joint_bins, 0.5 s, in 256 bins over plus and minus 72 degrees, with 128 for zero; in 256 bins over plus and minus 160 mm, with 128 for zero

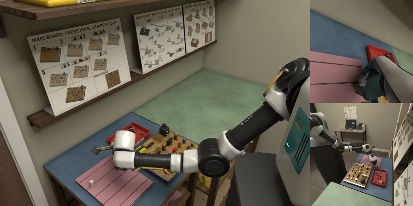R joints 30 -2 58 -36 -71 68, 570 -296 3, 0 0 -100, 50 -86 0, 8, tips 15 30 124, 15 63 125, 6 43 74, -10 40 66, -22 39 59. Torso joints 402. Base. Camera 303 387 735, 13 -85 -52, -99 -16 1

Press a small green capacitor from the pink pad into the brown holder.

128 128 128 128 128 128 1 128 130 128 129 124 128 128 128 128 128 128 128 128 128 128 128 128 128 128
